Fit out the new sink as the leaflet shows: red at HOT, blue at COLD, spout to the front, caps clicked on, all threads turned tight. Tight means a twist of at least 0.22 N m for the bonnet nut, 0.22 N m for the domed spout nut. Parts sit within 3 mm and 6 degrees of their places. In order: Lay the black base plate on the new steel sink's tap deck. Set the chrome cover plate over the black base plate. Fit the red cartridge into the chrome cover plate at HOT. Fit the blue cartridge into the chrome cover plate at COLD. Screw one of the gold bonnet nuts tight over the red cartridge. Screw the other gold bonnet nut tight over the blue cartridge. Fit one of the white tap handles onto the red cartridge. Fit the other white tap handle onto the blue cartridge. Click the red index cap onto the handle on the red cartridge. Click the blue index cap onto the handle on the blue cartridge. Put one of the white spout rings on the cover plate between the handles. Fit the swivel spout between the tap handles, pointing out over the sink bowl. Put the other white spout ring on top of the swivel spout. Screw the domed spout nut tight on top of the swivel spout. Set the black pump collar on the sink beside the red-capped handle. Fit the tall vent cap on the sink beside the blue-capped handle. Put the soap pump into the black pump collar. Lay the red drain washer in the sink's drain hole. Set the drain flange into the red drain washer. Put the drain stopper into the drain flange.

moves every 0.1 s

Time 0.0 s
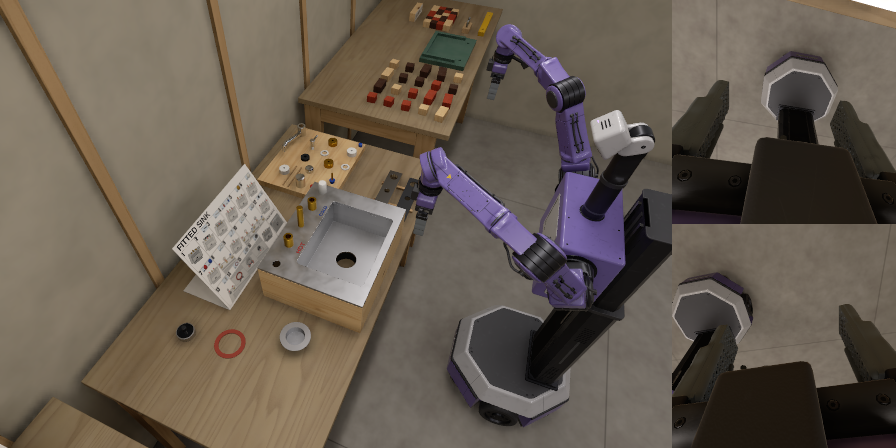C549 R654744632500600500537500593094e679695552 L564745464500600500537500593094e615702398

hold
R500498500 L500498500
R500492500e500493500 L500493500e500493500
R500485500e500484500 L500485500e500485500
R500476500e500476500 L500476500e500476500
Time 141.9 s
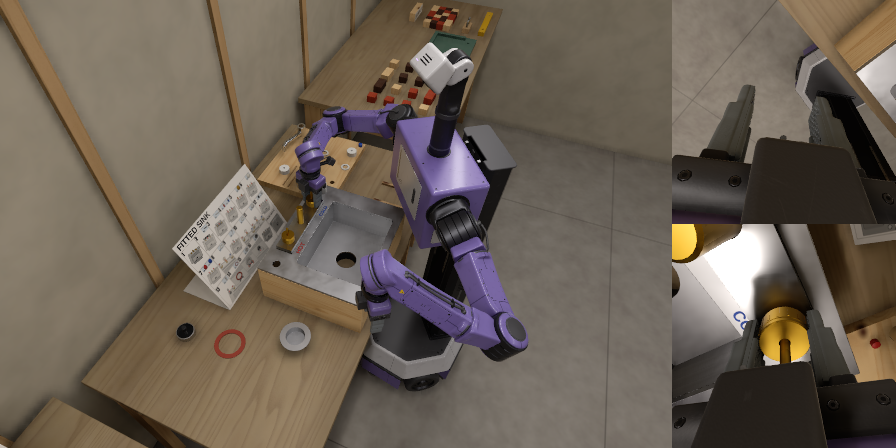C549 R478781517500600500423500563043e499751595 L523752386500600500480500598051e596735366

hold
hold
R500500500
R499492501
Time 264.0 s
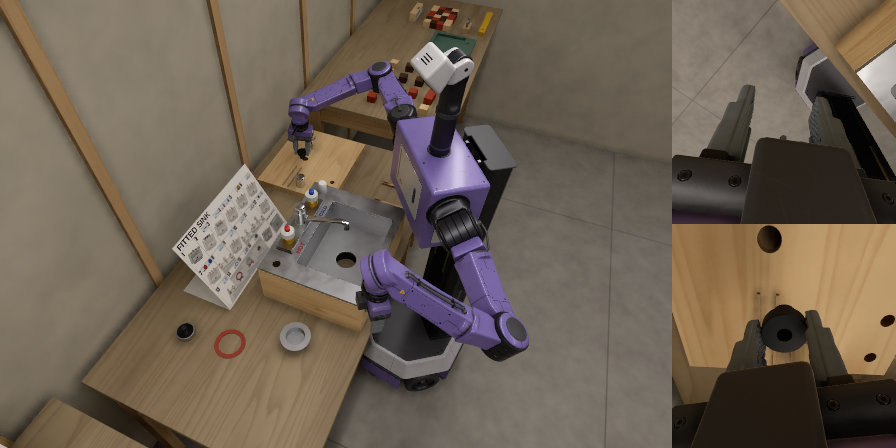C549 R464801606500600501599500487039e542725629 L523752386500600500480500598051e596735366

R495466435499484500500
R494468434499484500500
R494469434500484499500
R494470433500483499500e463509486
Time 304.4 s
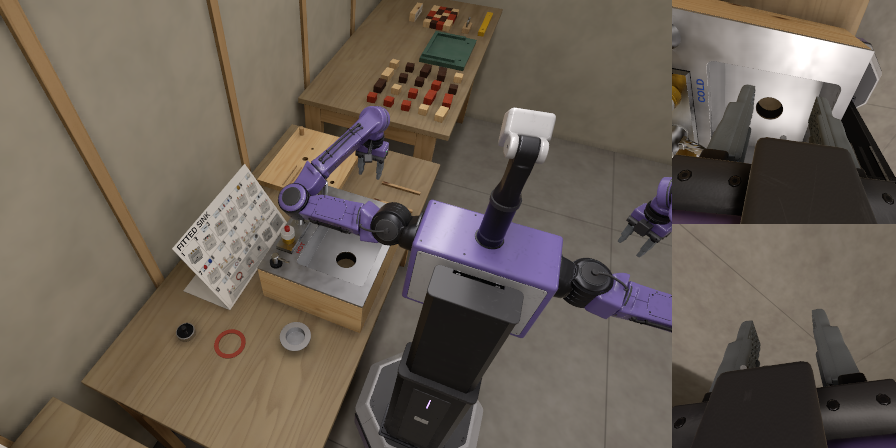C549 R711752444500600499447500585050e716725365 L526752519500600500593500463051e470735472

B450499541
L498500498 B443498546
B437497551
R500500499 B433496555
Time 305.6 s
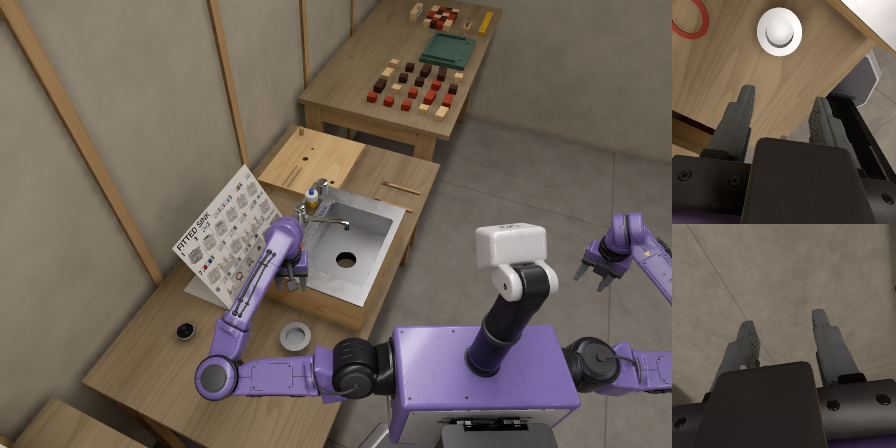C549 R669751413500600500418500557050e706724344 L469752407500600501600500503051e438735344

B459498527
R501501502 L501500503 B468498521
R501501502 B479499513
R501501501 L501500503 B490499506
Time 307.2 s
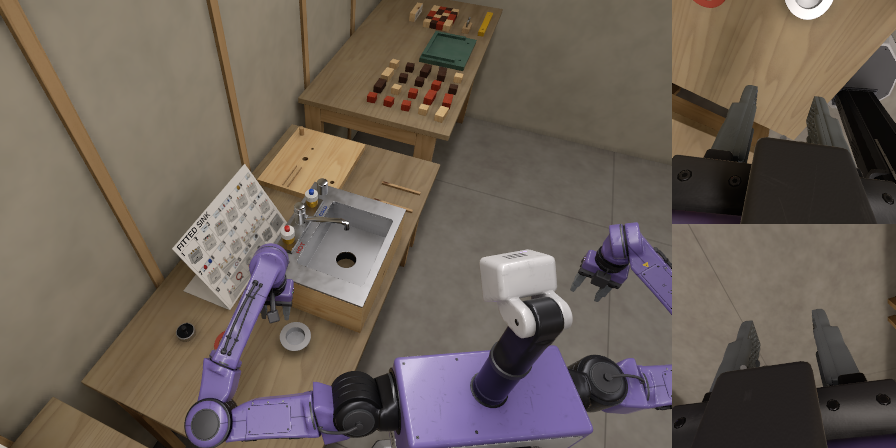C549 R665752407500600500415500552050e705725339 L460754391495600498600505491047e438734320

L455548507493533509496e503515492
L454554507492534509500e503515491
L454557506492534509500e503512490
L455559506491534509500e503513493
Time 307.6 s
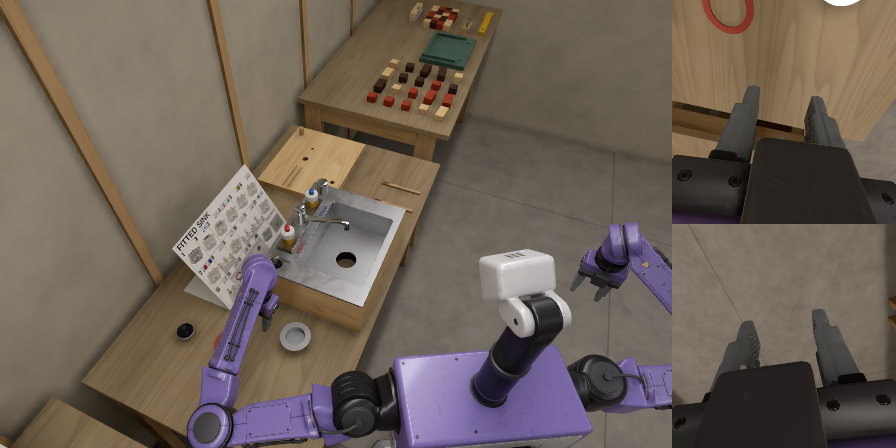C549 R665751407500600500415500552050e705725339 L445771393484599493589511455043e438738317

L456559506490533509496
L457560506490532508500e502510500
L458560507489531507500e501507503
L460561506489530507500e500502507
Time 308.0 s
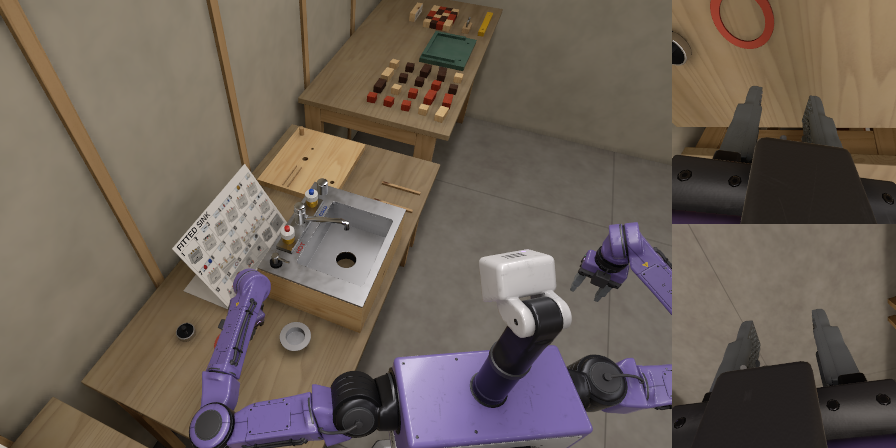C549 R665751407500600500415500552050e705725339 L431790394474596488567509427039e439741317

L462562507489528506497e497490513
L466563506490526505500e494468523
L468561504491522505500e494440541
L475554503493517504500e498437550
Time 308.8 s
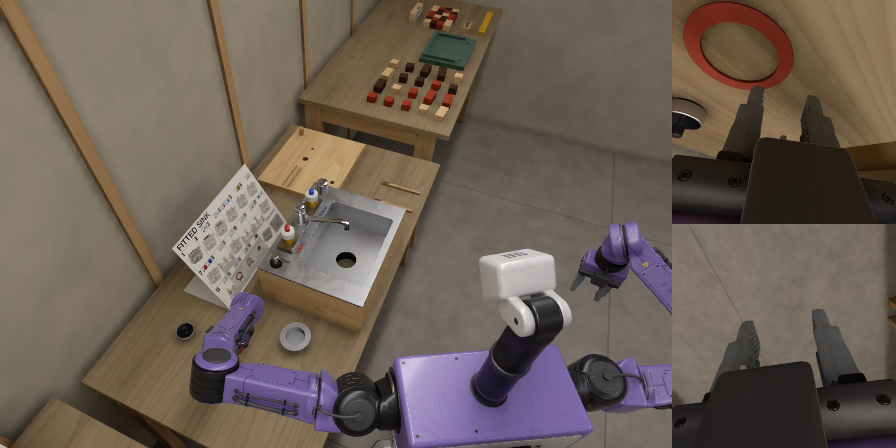C549 R665752407500600500415500552050e705725339 L417820396462591484537499407036e438720337

hold
hold
hold
L500510501
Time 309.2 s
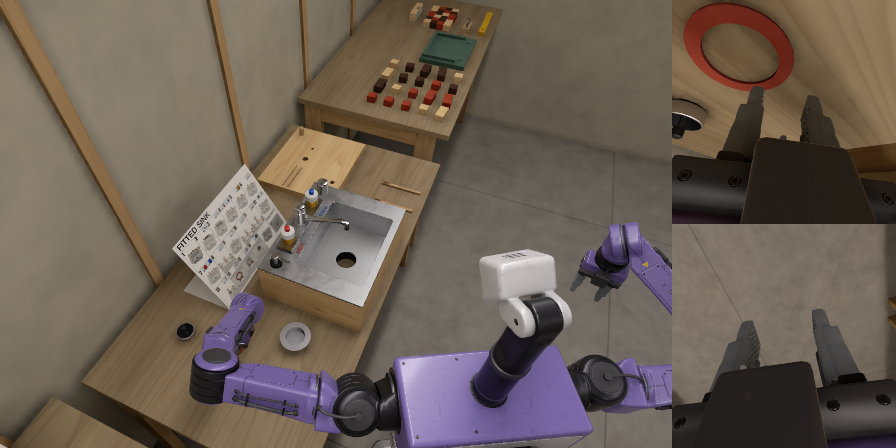C549 R665751407500600500415500552050e705725339 L417820396462591485537500407036e438720337

L500519501
L500526501
L501525502
L501517502
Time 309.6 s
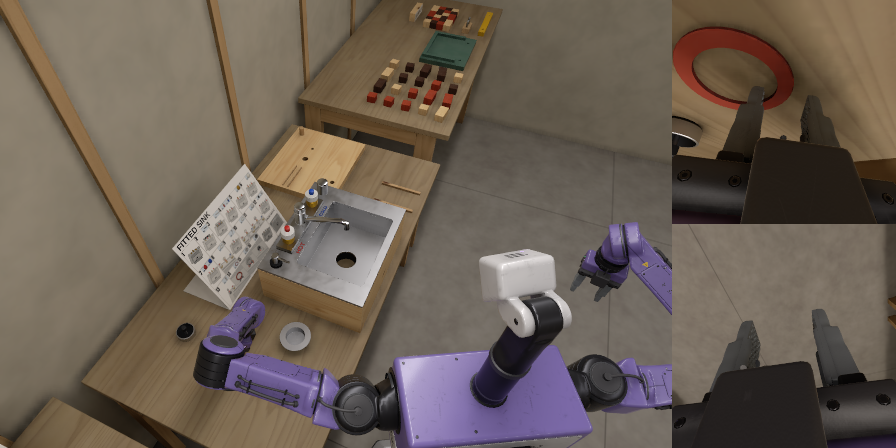C549 R665751407500600500415500552050e705725339 L417828397462591484537499407036e440719344

L501509501
hold
hold
hold
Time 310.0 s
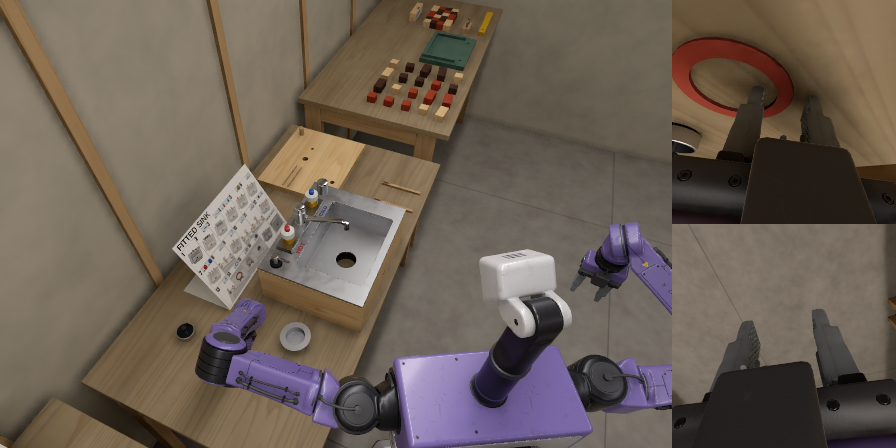C549 R665751407500600500415500552050e705725339 L417829397462591485537500407036e440719346

L500500500501500500464
hold
hold
hold
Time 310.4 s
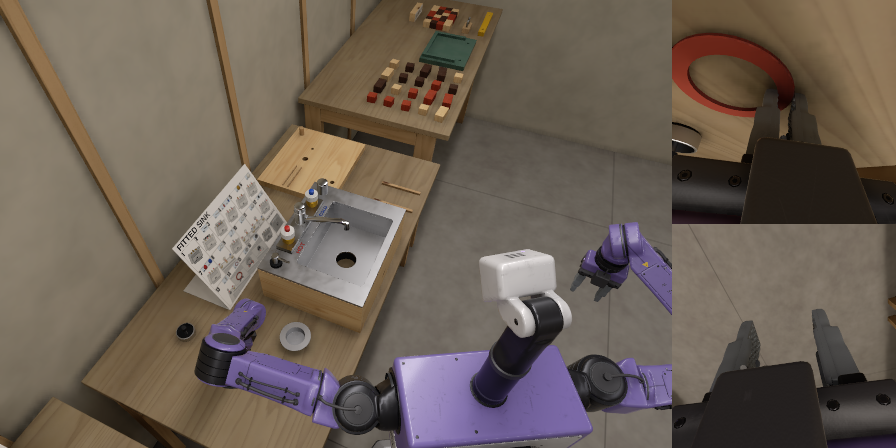C549 R665751407500600500415500552050e705725339 L417829397462591485537501407012e440719346

L500492500
L500477500
L501459501500501500500e492501467
L504445502e491510455
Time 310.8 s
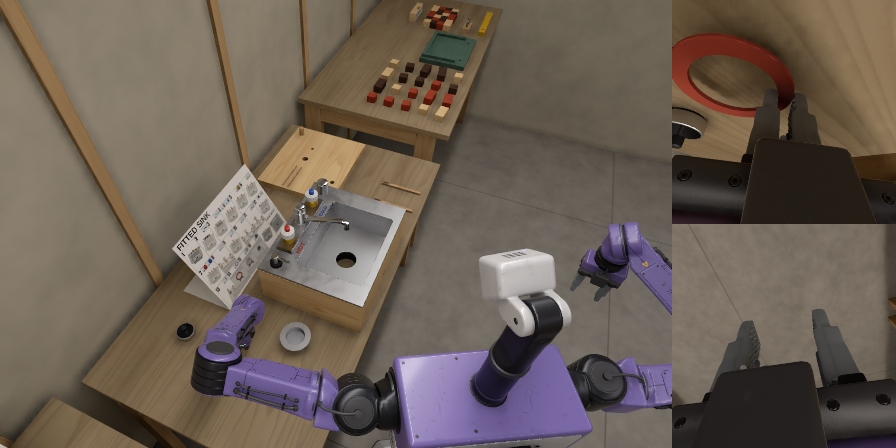C549 R665752407500600499415500552050e705725339 L417821397462592486537501407012e439719341

L509436505499502500500e493525452
L514433508499504500500
L518433512499505500500
L523435515499507499500
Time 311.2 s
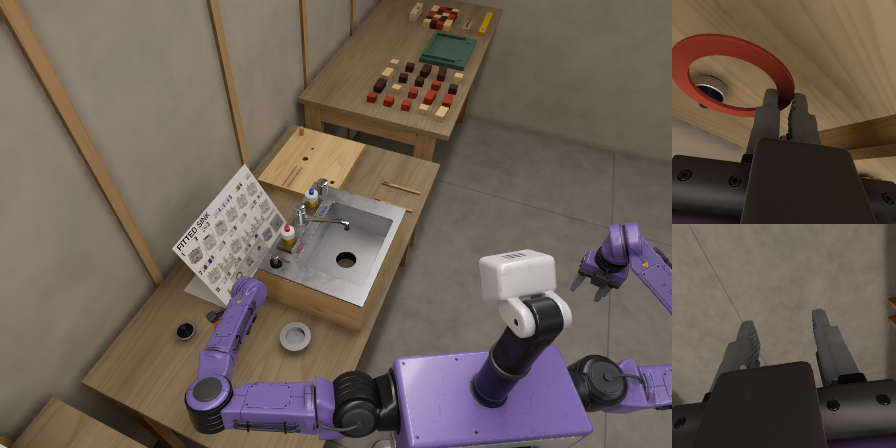C549 R665751407500600500415500552050e705724339 L422800400462592488533501406012e437728326

L529438519499508499500
L536443522499510499500e500471515
L542448526500511499500
L547455530500513499500
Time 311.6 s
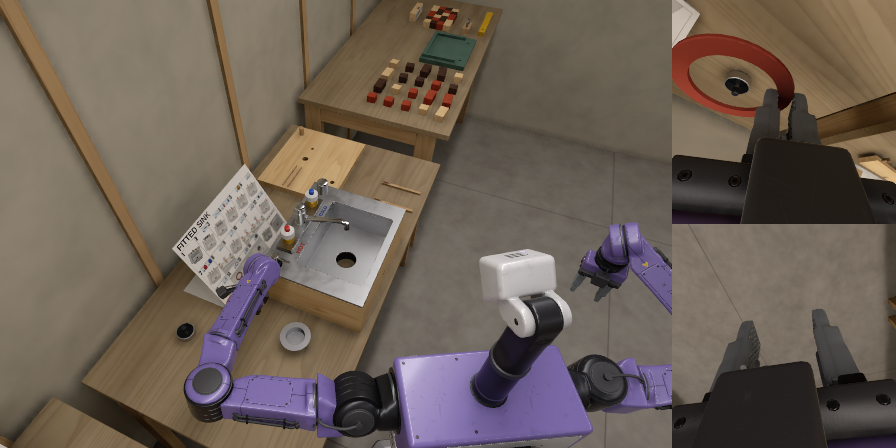C549 R665751407500600500415500552050e705725339 L433782407462592492523500403012e437722330

L552462534500514499500
L555469536500515499500
L558476537500516498500
L560482538500516498500
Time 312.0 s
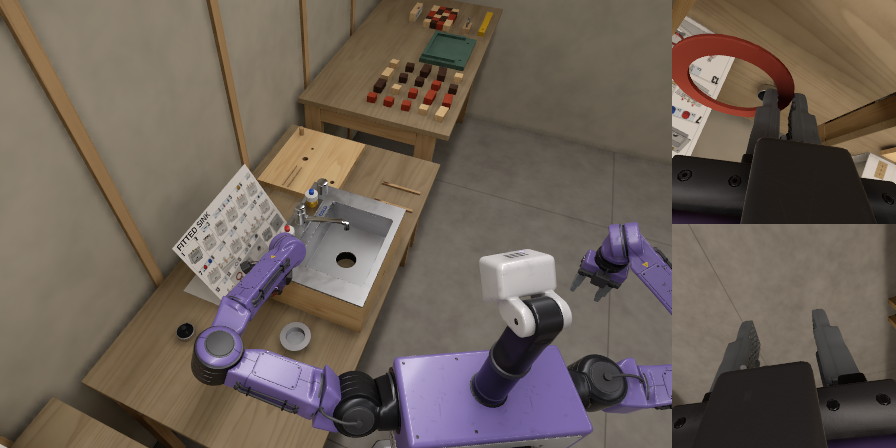C549 R665751407500600500415500552050e705725339 L447773417461592497509500400012e442706342

L561486539500516499500
L562489540501517499500
L563491540501517500500
L563493540501517500500e534484543
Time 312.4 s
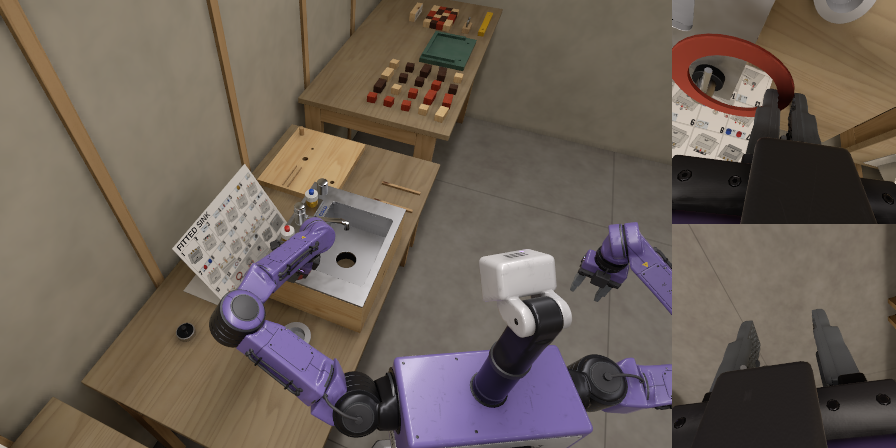C549 R665751407500600500415500552050e705725339 L469769432461592504488500401012e451695356

L563495540501517500500e536489543
L563497540501517500500e537494542
L561501539501517501500e538498540
L558506537501516501500
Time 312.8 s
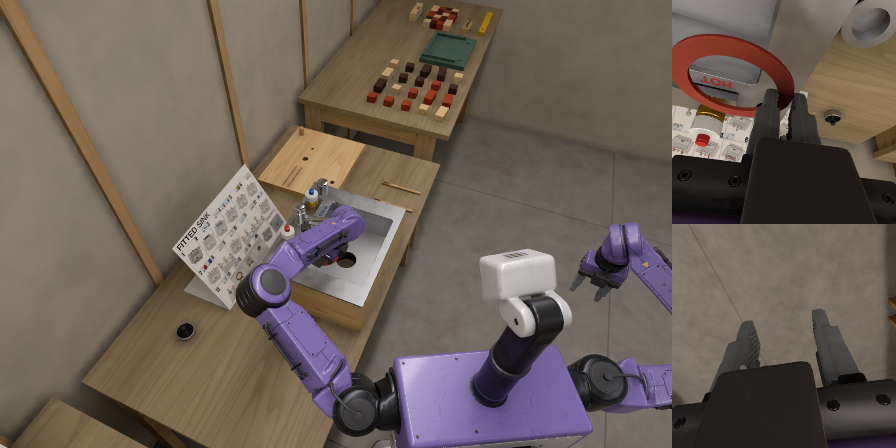C549 R665751407500600500415500552050e705724339 L488768445462592512471500404012e463692370

L548513531501513501500
L534519522501510500500
L520529513
L510539508
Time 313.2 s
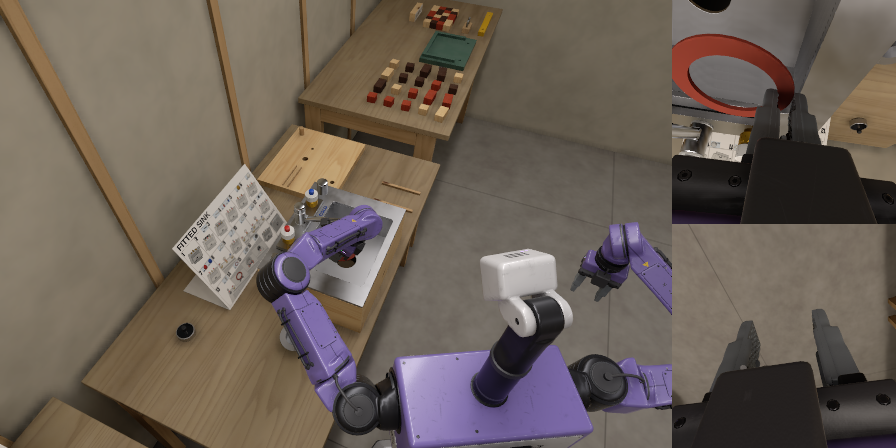C549 R665752407500600500415500552050e705725339 L499774452462591516461500408012e472694379

L506547508e508523517
L506549512e511528520
L508548517e514530521
L509546519
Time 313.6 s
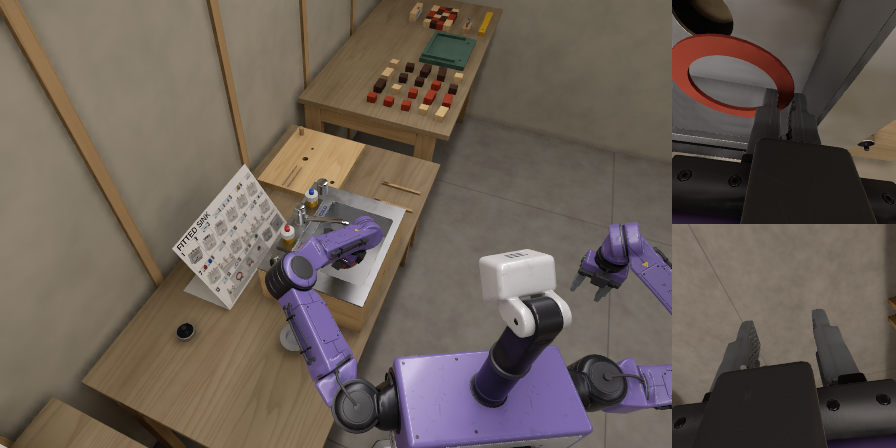C549 R665751407500600500415500552050e705725339 L501789456463591516461500408012e475702385

L509545521
L506543524
L504540525
L502536525
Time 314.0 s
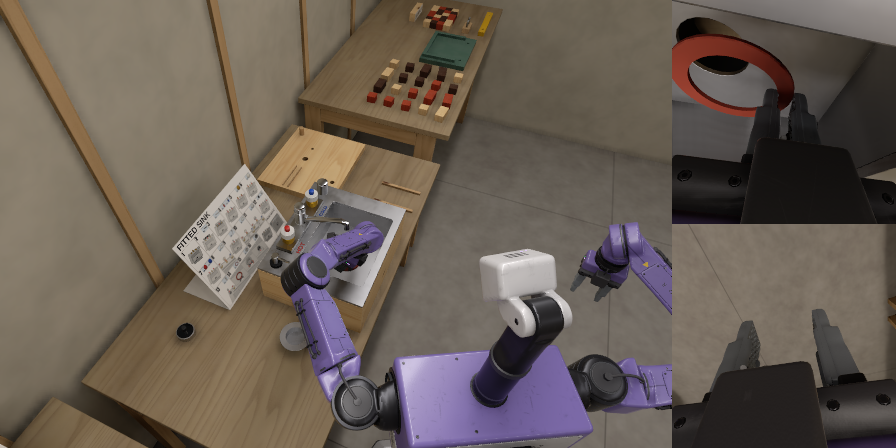C549 R665751407500600500415500552050e705724339 L502803463463591516461500408012e482711392

L502527519
L501516512
hold
hold
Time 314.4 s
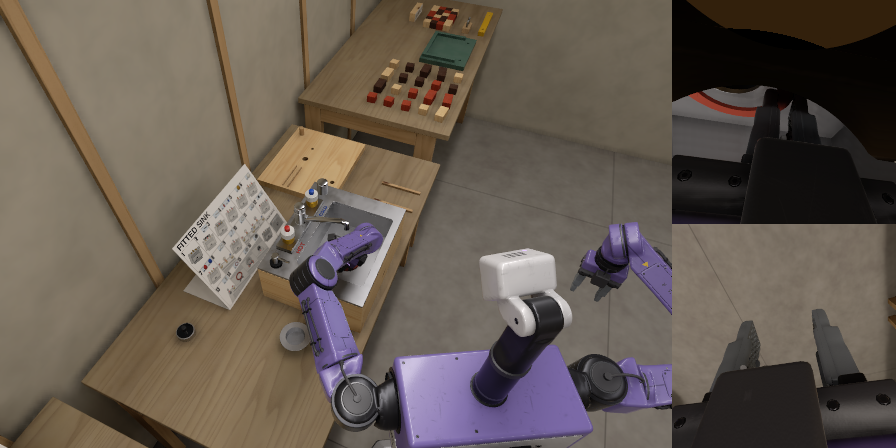C549 R665752407500600500415500552050e705724339 L503808467463591516461500408012e486717394

hold
hold
L500503508500500501500e504510502
L499506514500500502500e511516505
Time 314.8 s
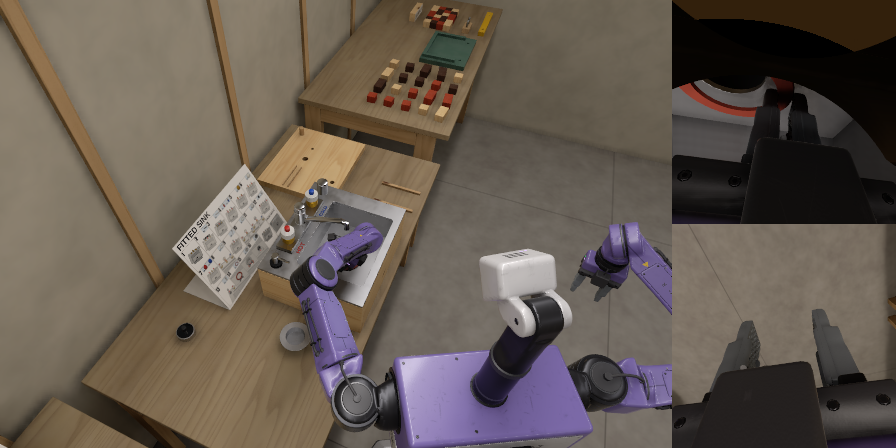C549 R665751407500600500415500552050e705724339 L503808467463591516461500408012e487718394

L499509514
L499509509
L500508503
L500506501
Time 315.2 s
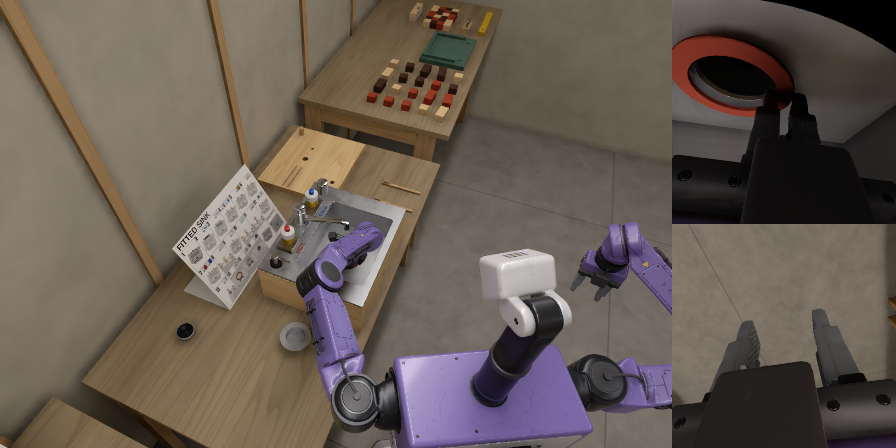C549 R665752407500600500415500552050e705725339 L502811471461591516461500408012e490723396

L500507499
L500507500
L500506500
L500504500
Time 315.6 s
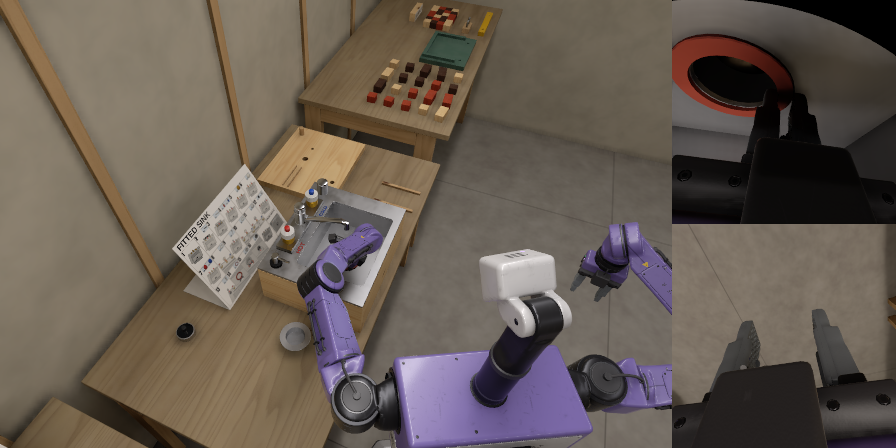C549 R665751407500600500415500552050e705725339 L502813471461591516461500408012e491724396

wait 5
L500502499
hold
hold
L500502500499500500516
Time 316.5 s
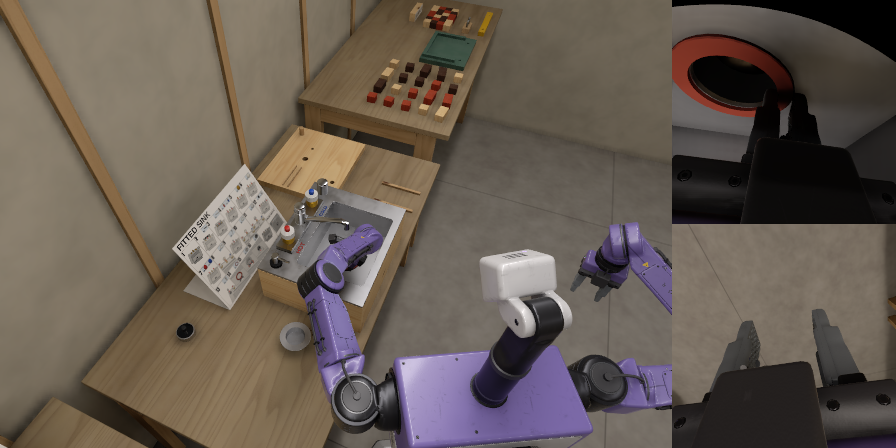C549 R665751407500600500415500552050e705725339 L502814471461591517461500408012e491724396

hold
hold
L499502499
L499501499
L498494495
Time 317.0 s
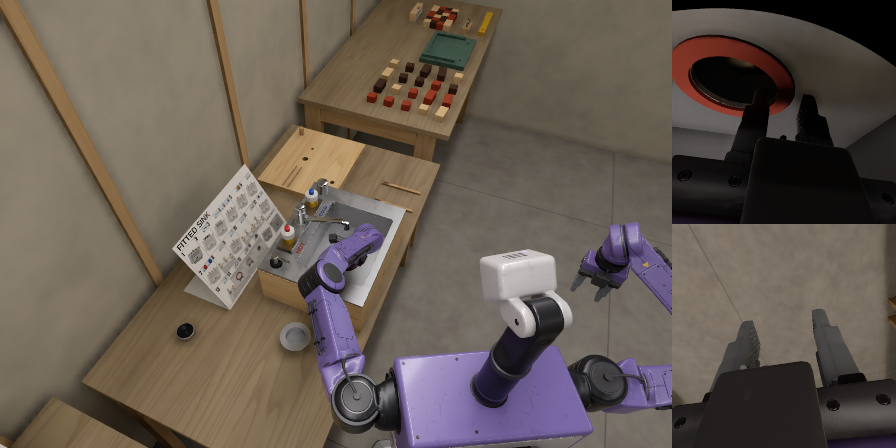C549 R665752407500600500415500552050e705725339 L503814471461591516461499408028e491724396

L498485490
L497472481
L497462472
L496452466e468457481
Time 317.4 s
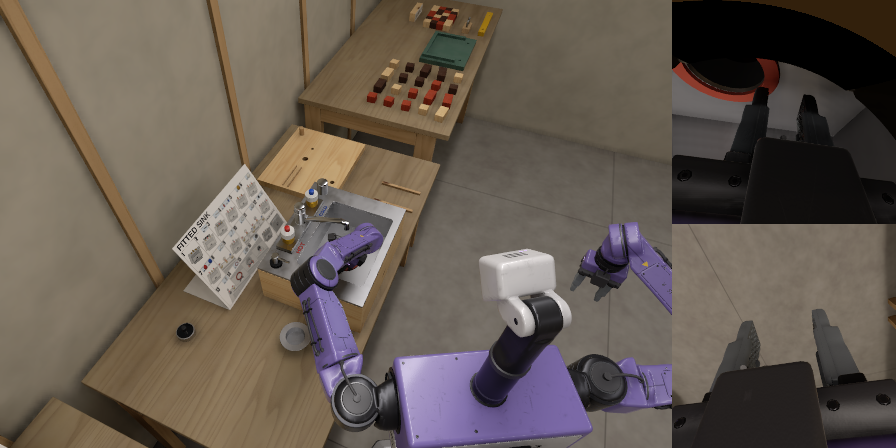C549 R665752407500600500415500552050e705725339 L502807466461591516460499408028e486717394

L494444464e466456476
L491438466
L489437470
L491444478
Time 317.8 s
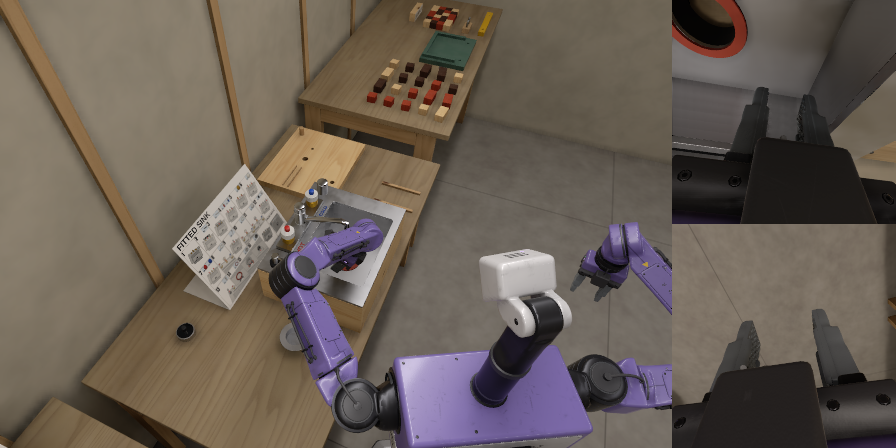C549 R665751407500600499415500552050e705725339 L500789455461591517460500408028e476702386

L493455485
L489470484500500502500e485484482
L482483477501500503503
L472494464502500505500
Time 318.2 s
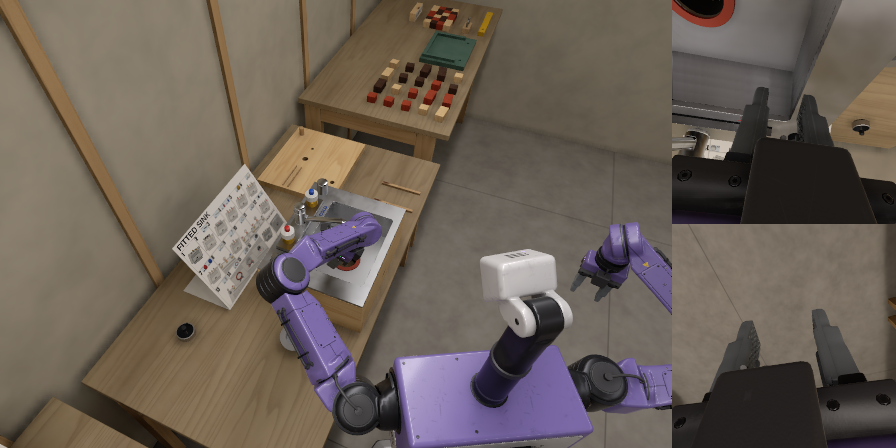C549 R665752407500600499415500552050e705725339 L497777450460590517460500408032e470695379

L464502453503499507503
L458507445503499508500e464496462
L457511442503499509500e461502459
L456513442503500509500
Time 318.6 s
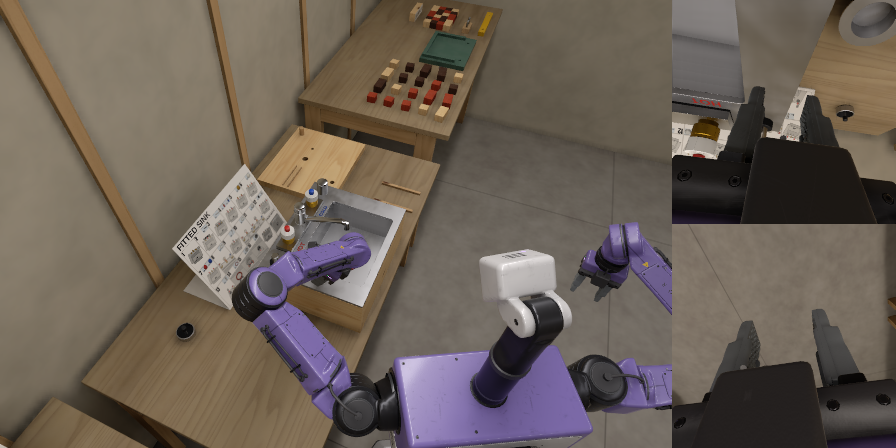C549 R665751407500600500415500552050e705725339 L484778434453586520461500408035e459694367

L457516443503500509504
L458521444504500509500
L460527446503500508500e467526457
L465537451503500507500e472532464
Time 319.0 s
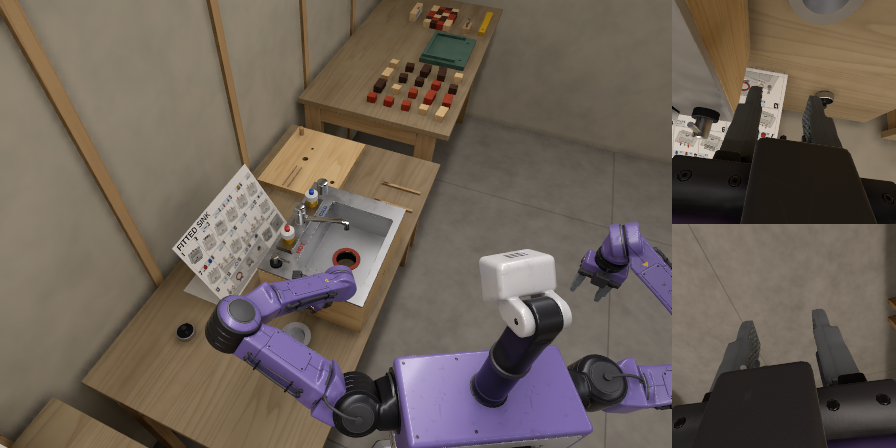C549 R665751407500600500415500552050e705725339 L471784416446580524460500408039e448698352

L470547457502500506503e479534475
L476557467502500506500e489530495
L483562476e498524513
L489558485501500503500e504519524
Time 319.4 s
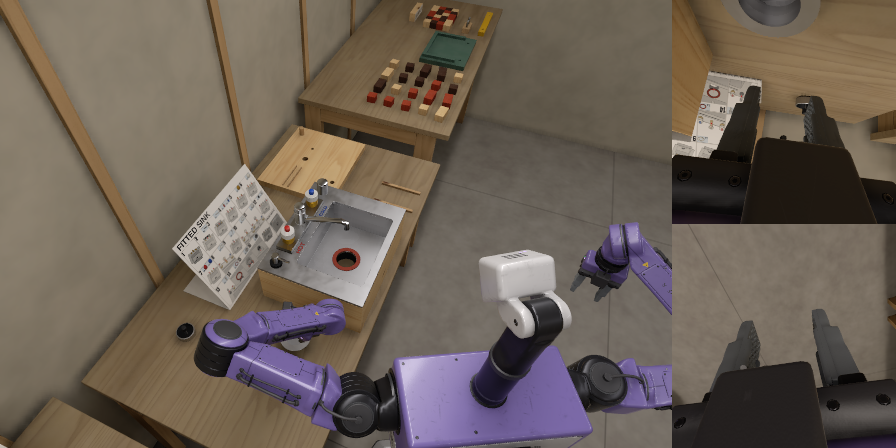C549 R665751407500600500415500552050e705725339 L462800404441576526460500408042e443708348

L494548491e507515526
L498531496e505511518
hold
hold
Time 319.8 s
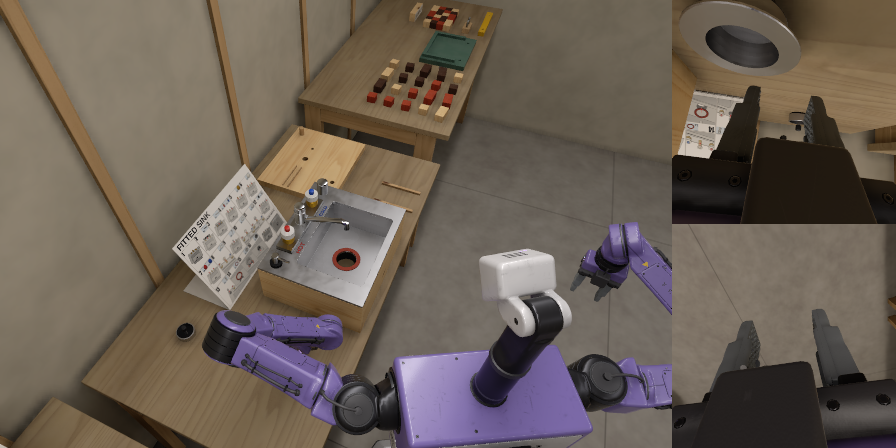C549 R665751407500600500415500552050e705725339 L461812402439575526460500408042e444712355

hold
hold
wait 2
L500499500
hold
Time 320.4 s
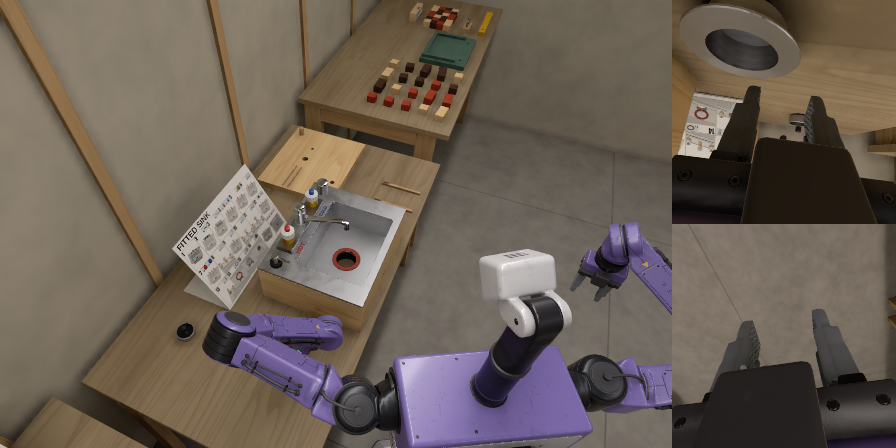C549 R665751407500600500415500552050e705725339 L461813402440575526460500408042e444713355

hold
hold
L500509501
L500518501
L500525501
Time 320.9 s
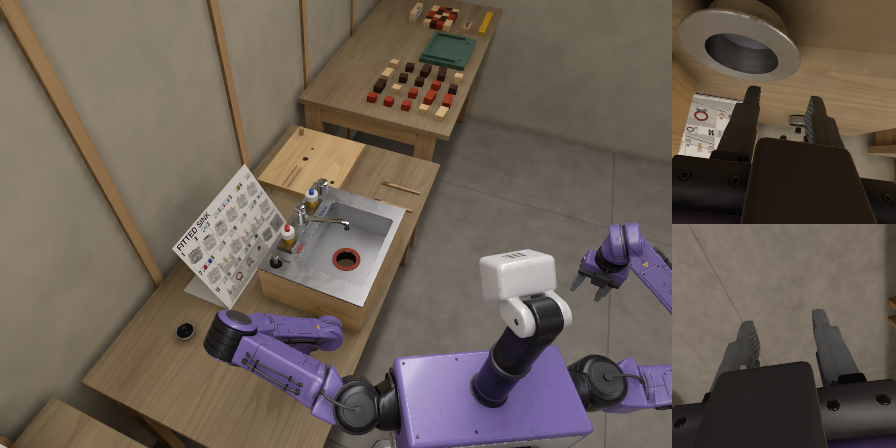C549 R665751407500600500415500552050e705725339 L461815402440575526460500408042e445713357

L501525501
L501517501
L501509500
hold
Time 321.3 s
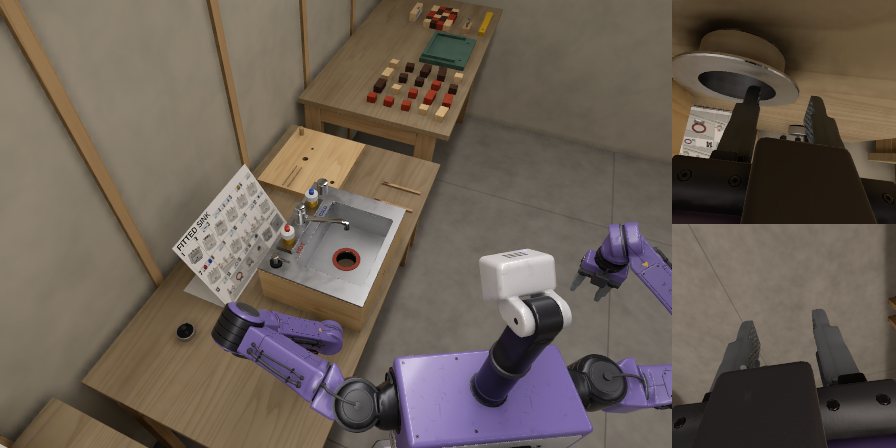C549 R665751407500600500415500552050e705725339 L461821402439575526460500408042e447716362

hold
hold
L500500500500500500460
L500500500500500500460
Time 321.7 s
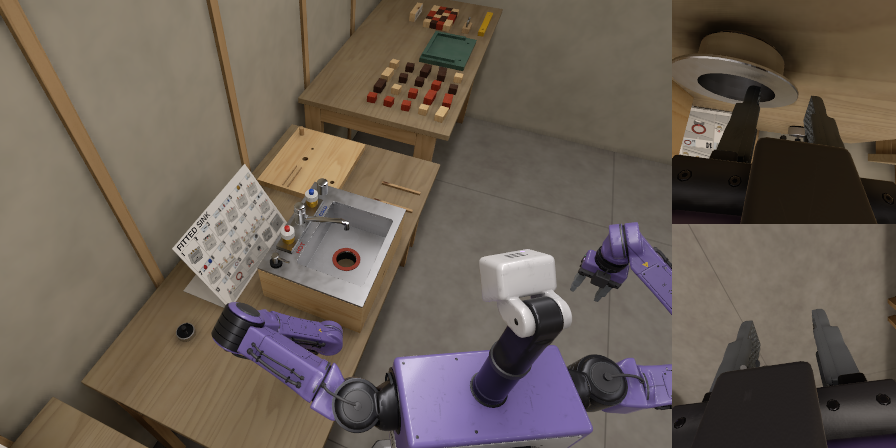C549 R665751407500600500415500552050e705725339 L461822402440575526460500408037e447716362

L500500500500500500463
hold
L500492500
L500477500e491493481
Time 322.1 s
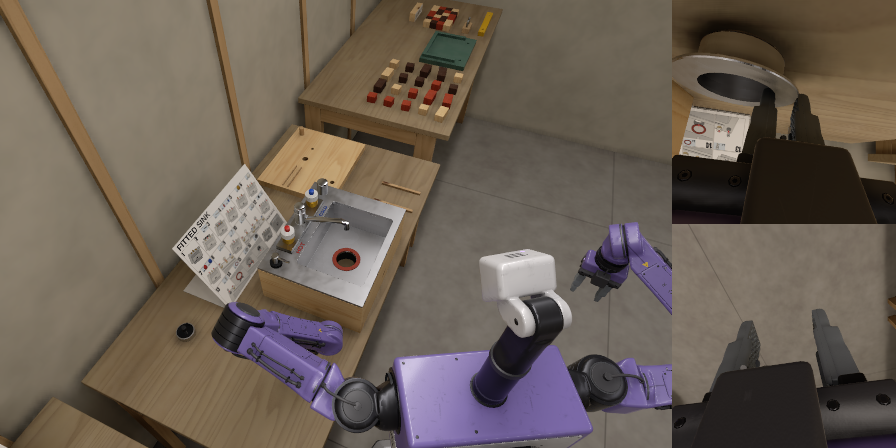C549 R665751407500600500415500552050e705725339 L461821402440575526460500408017e447716362

L501459502
L502443503
L505433506500501500500e488480460
L508429509500502500500e490481461
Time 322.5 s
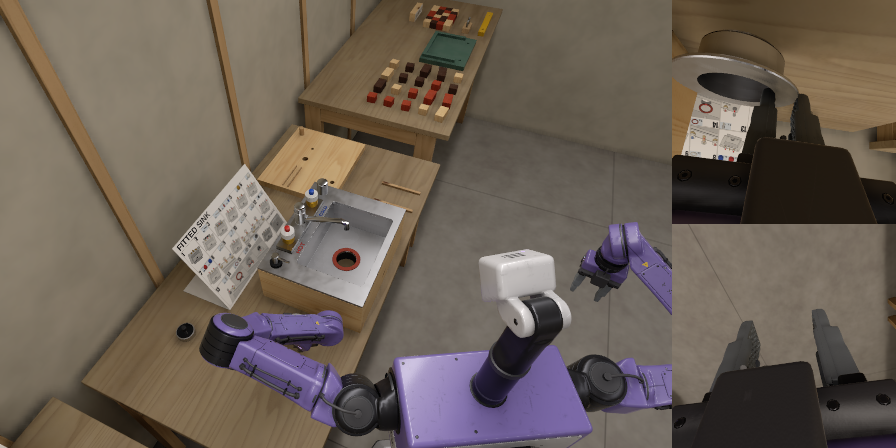C549 R665751407500600500415500552050e705725339 L462809403440576526460500408017e443710351

L512430514500503500500e495481471
L516432519500504500500e502477485
L521436526500506500500e511472501
L527442534499508500500e517466514
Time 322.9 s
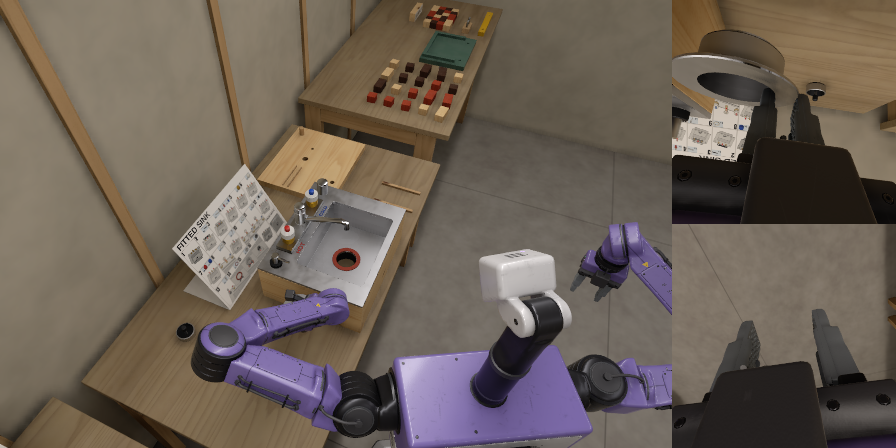C549 R665751407500600500415500552050e705724339 L466784408442576529456500410017e443704343

L534452541500510500500e524465526
L540462548500511500500e529468535
L544474552500512499500
L547483556500513499500
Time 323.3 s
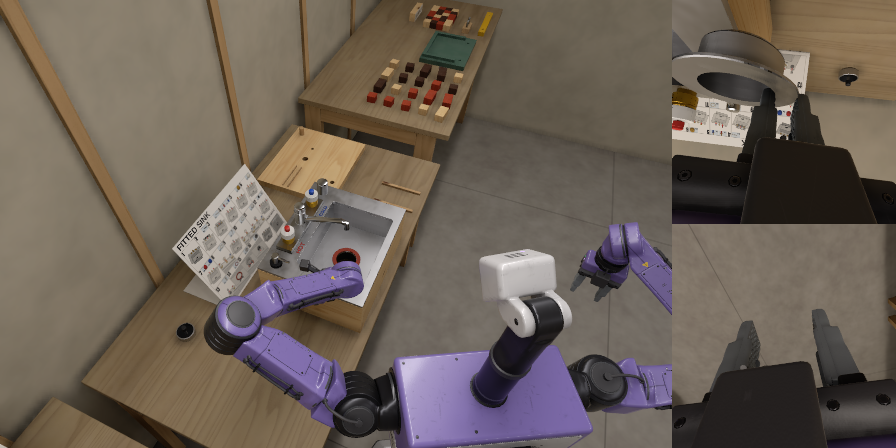C549 R665752407500600500415500552050e705725339 L478771423445576534446499416017e451693353

L549489557501514499500
L550492558501515499500
L550494558501515499500e535500541
L550495558502514500500e535506540
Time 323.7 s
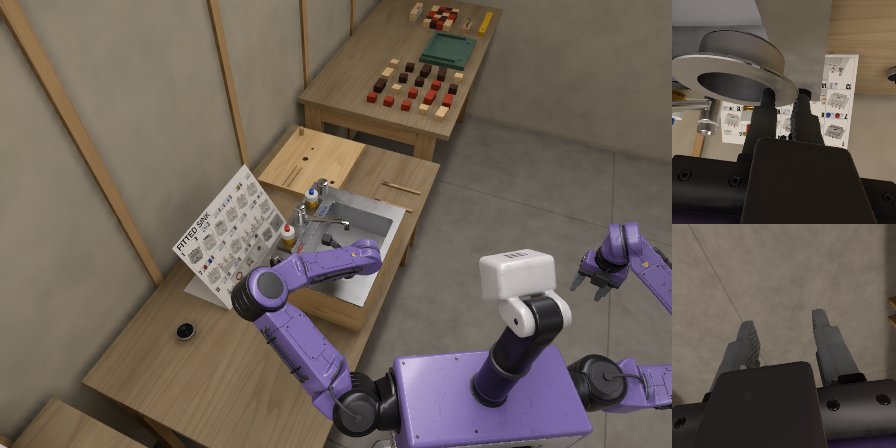C549 R665751407500600500415500552050e705725339 L493768441451577542434499425017e463689368

L547498554502513500500
L541502549502512500500
L531509537502510500500
L519517524
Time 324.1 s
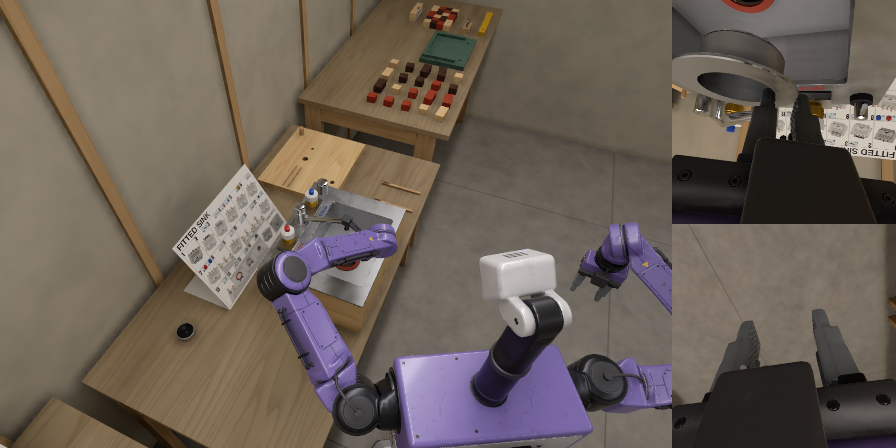C549 R665752407500600500415500552050e705725339 L506768457457576548425499434017e474692379

L509526515
L502536512e508521516
L499543514e508526517
L499547517e510529518
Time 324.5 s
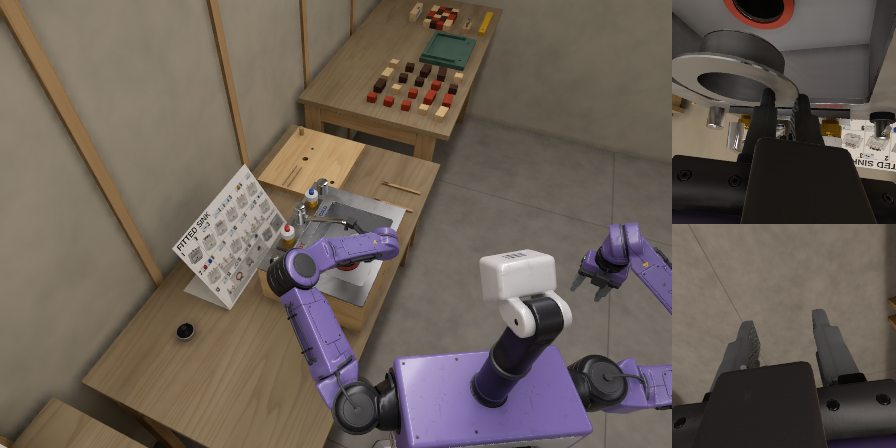C549 R665751407500600500415500552050e705725339 L509778462458576550423500436017e477697384

L499545518e511528517
L499541516e511526515
L499531512
L498519507
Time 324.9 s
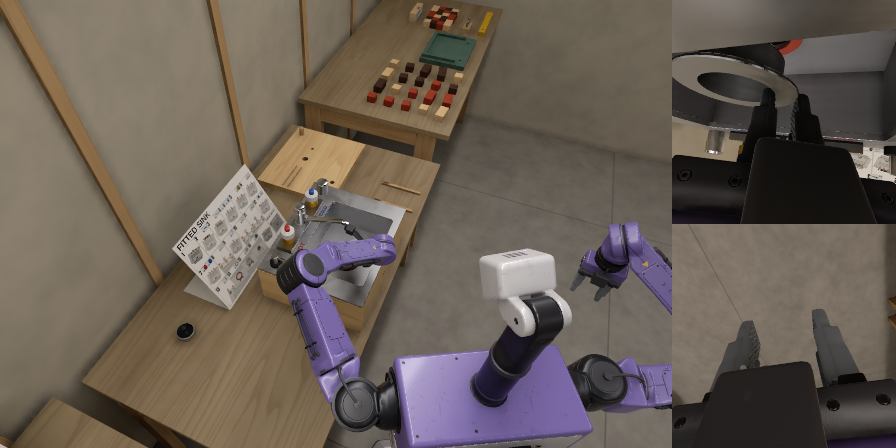C549 R665752407500600500415500552050e705725339 L509791468458576550423500436017e481706389

L498509503
hold
hold
hold
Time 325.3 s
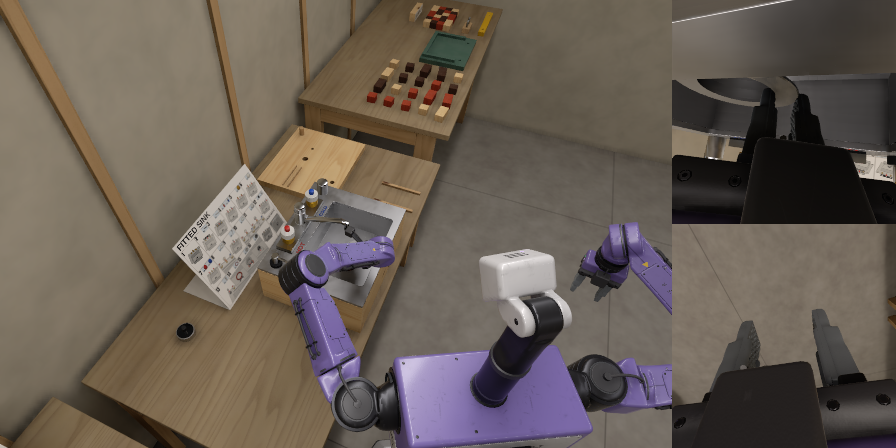C549 R665751407500600500415500552050e705725339 L508794468458575550423500436017e481707390

L494505505
L488511510
L482516514
L480519516
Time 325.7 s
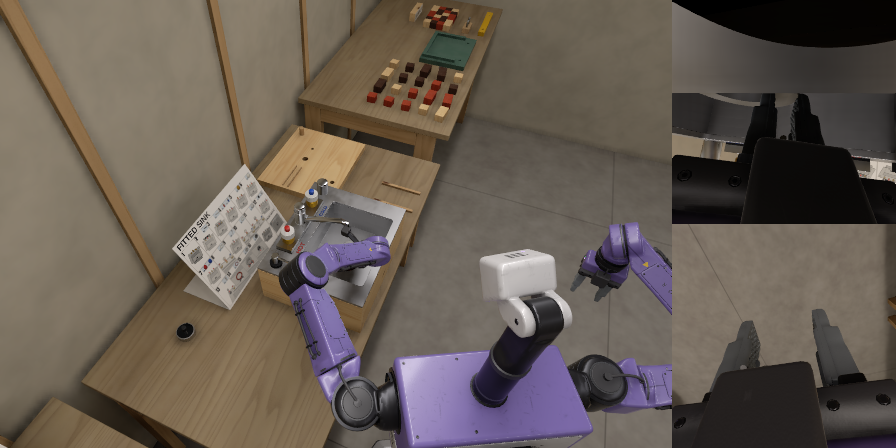C549 R665751407500600500415500552050e705725339 L505797471458576550423500436017e481709391

L480518515
L483515513
L489512509
L494509505
